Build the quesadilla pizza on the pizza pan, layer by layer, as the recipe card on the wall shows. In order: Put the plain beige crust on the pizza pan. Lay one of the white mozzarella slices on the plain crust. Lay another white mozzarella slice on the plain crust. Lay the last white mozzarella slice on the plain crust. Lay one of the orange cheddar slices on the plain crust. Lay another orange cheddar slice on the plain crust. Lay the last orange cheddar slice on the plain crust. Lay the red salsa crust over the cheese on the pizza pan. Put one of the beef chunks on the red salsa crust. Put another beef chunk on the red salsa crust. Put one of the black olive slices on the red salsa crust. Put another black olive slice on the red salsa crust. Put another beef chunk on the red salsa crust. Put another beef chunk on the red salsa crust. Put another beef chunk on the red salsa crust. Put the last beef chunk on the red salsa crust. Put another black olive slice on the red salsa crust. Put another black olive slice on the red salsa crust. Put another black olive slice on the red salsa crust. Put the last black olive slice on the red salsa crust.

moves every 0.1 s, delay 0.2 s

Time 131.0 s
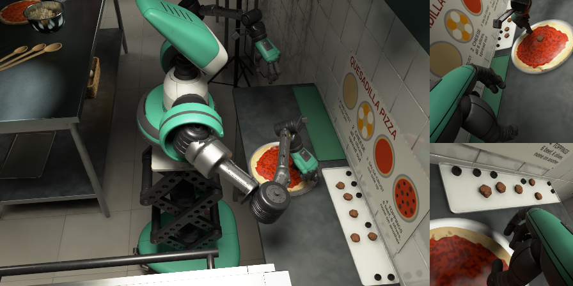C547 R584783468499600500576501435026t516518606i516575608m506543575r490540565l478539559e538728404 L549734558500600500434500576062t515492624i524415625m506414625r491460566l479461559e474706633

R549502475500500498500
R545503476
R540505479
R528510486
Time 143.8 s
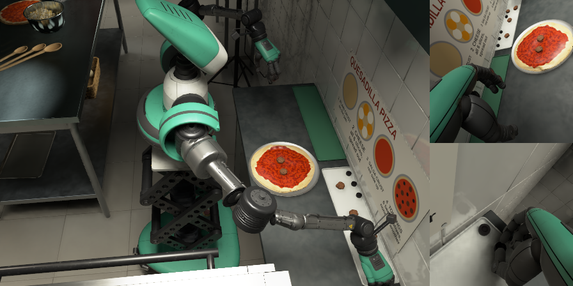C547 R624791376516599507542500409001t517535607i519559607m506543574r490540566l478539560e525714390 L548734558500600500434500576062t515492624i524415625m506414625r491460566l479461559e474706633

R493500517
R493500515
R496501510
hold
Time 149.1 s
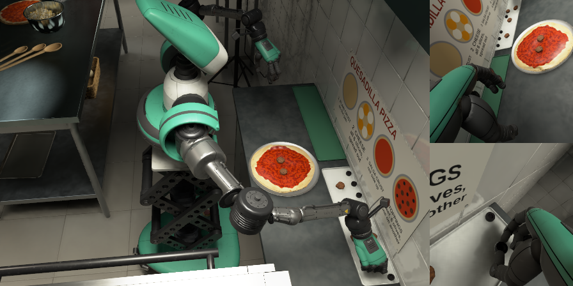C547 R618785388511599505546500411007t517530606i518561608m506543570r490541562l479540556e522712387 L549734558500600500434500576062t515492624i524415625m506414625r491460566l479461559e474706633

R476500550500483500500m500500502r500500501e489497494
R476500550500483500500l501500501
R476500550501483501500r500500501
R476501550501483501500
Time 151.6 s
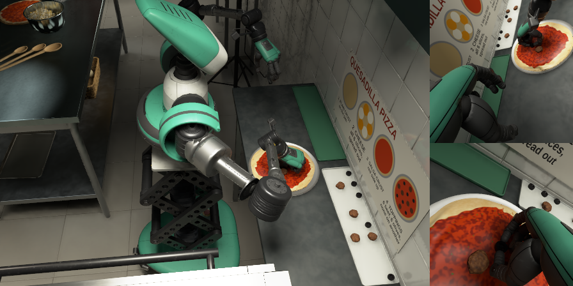C547 R572790487500599513600500499007t517530606i518561608m506543572r490541565l479540558e536716400 L548734558500600500434500576062t515492624i524415625m506414625r491460566l479461559e474706633

Rt499494501i499508499m500500501r500500501
R501494499t499496500i499506500
R502484496
R506477488500502499500t500500499
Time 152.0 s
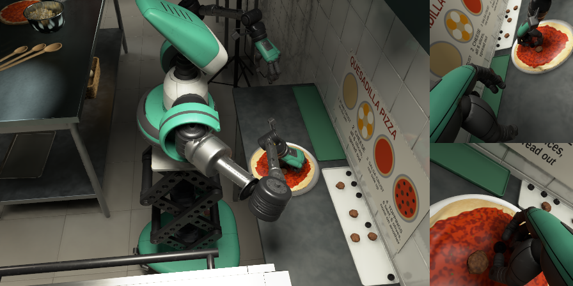C547 R572790487500599513600500499014t517526607i517567608m507543574r490540566l478539559e536716400 L549734558500600500434500576062t515492624i524415625m506414625r491460566l479461559e474706633

R514481474502507498500
R521489461503512498500
R525496455504515497500e473496478
R526500453504516497500
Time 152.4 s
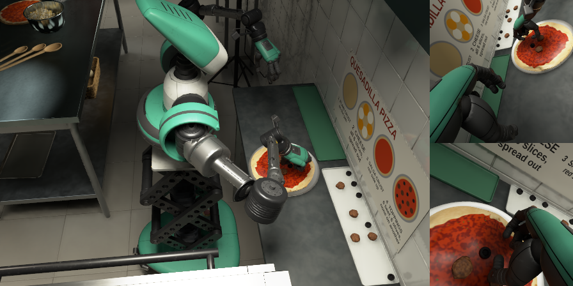C547 R575783481502599514600499495017t517524606i517570608m507544574r490540566l478539559e532713395 L549734558500600500434500576062t515492624i524415625m506414625r491460566l479461559e474706633

R526500453504517497500
R526501453504517497500
R526501453505517496500
R525501453505516496500
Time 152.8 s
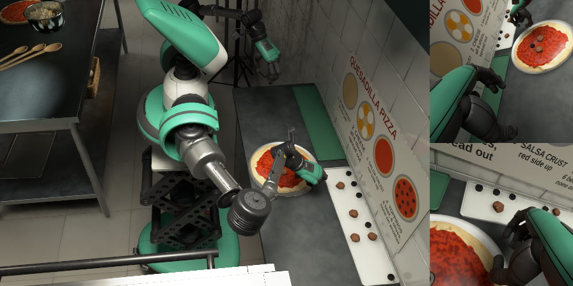C547 R586782462509598518596496472017t517524606i517570608m507544574r490540566l478539559e520712386 L549734558500600500434500576062t515492624i524415625m506414625r491460566l479461559e474706633

R526501453504516496500
R526501454504517497500
R526501454504517497500
R526500454504517496500e498497499
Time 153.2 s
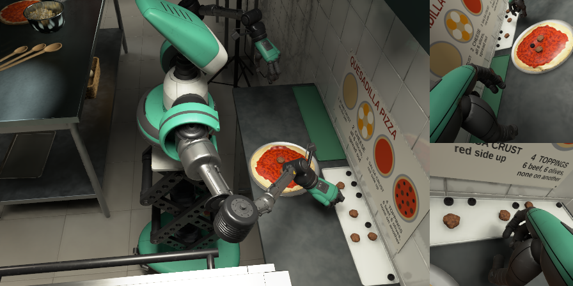C547 R597782442519596521586494450017t517524606i517570608m507544574r490540566l478539559e513713382 L548734558500600500434500576062t515492624i524415625m506414625r491460566l479461559e474706633

R525501454504517496500
R526500454504517496500
R525502454504516497500
R526501454504516497500
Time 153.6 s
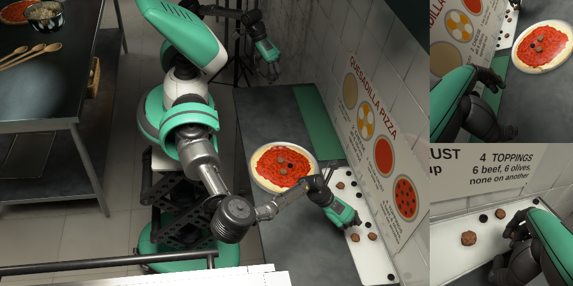C547 R609783422529593521571494430017t517524606i517570608m507544574r490540566l478539559e511712382 L549734558500600500434500576062t515492624i524415625m506414625r491460566l479461559e474706633

R526501454504517496500
R526500454504517496500
R525501455504517496500e516500508
R525501456504516497500
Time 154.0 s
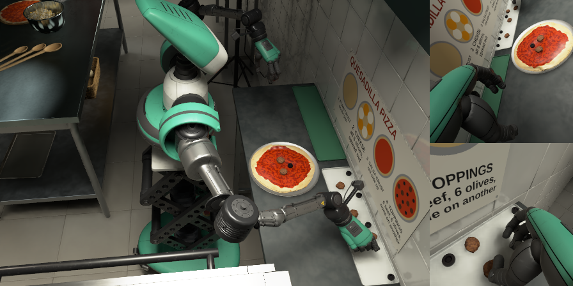C547 R620783402538590519552496414017t517524606i517570608m507544574r490540566l478539559e514713383 L549734558500600500434500576062t515492624i524415625m506414625r491460566l479461559e474706633

R523502459503515497500
R519506466503512497500
R513510478
R507511489
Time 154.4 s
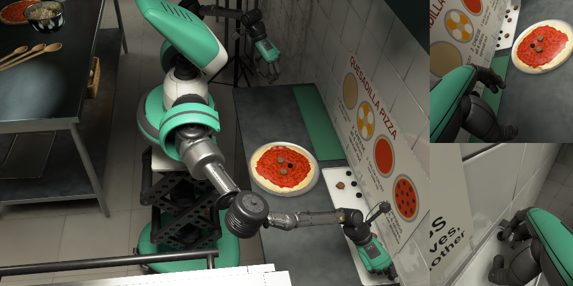C547 R630784383546588514531499405017t517524606i517570608m507544574r490540566l478539559e521714387 L549734558500600500434500576062t515492624i524415625m506414625r491460566l479461559e474706633

R502506496
hold
hold
R500500501
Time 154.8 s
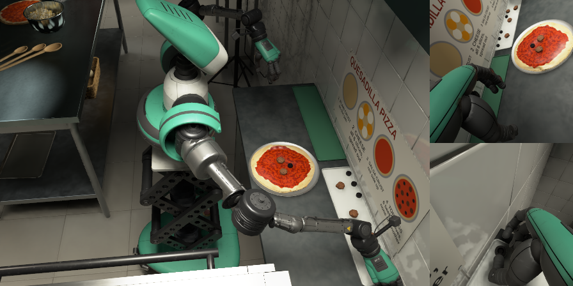C547 R634788377548586513526501403017t517524606i517570608m507544574r490540566l478539559e525716389 L549734558500600500434500576062t515492624i524415625m506414625r491460566l479461559e474706633

Rt501504500i501495500
Rt501510500i501490500
Rt501503500i501497499r500500499
Rt500497500i500499500r499500500
